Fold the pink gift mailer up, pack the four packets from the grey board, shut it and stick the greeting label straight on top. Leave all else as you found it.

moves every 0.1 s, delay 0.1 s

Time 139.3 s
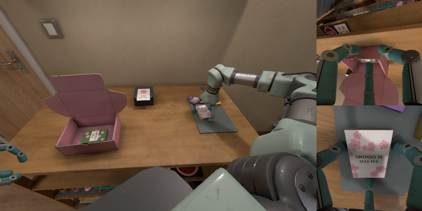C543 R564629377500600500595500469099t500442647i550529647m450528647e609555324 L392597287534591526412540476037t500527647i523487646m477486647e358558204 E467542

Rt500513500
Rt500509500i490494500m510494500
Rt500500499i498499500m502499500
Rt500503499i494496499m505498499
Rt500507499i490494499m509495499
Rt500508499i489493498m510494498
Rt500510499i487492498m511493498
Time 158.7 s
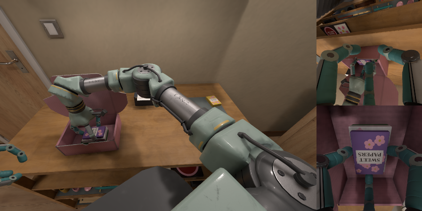C543 R420622338500600500461500408071t500458647i539522646m463521646e490555339 L393597287534590526412540476037t500527647i523487646m477486647e359557204 E467542

Ri505504500
Rt500497500i501501500
Ri499500500
Ri498499500
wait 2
R502486499
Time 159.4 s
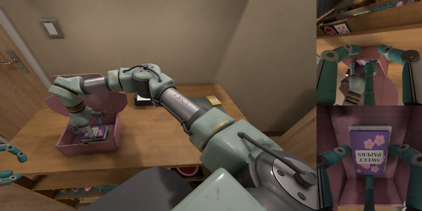C543 R420622338500600500461500408080t500452647i542524646m459524646e490555339 L393597287534590526412540476037t500527647i523487646m477486647e359557204 E467542

R504472499t500496500i503502500m496502500
R511456498500499500500
R521449498500498500500
R539458499500496500500
R555473502500494500500
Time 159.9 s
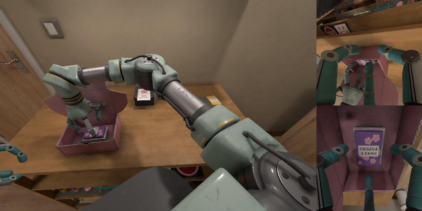C543 R423610338500600501462501407087t500449647i545526646m456525646e493548341 L393597287534590526412540476037t500527647i523487646m477486647e359557204 E467542

R568488504499493500500
R573495505499492500500
R574497505499492500500
R574498505500492499500
R574498506500491499500
